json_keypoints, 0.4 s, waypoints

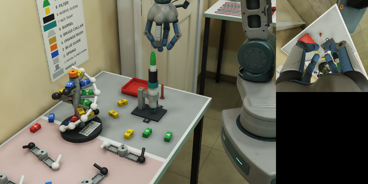R 277 -380 239, 0 1 -100, 50 87 1, 30, tips 0 -25 157, 25 0 158, 0 24 158, -24 0 157. Base. Camera 563 723 727, -14 -84 -52, -98 19 -3
{"arm": {"points": [276.6, -381.3, 359.3, 264.5, -401.4, 239.0, 289.4, -358.1, 239.6], "thumb": [0.0, -24.5, 157.3], "index": [24.8, 0.0, 157.6], "middle": [0.0, 24.4, 157.5], "ring": [-24.2, 0.0, 157.2]}, "base": [0.0, 0.0, 0.000]}

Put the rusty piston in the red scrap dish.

{"arm": {"points": [272.4, -389.0, 204.1, 266.7, -413.1, 84.0, 278.0, -364.6, 84.1], "thumb": [0.0, -24.6, 157.3], "middle": [0.0, 24.3, 157.6], "ring": [-25.0, 0.0, 157.2]}}
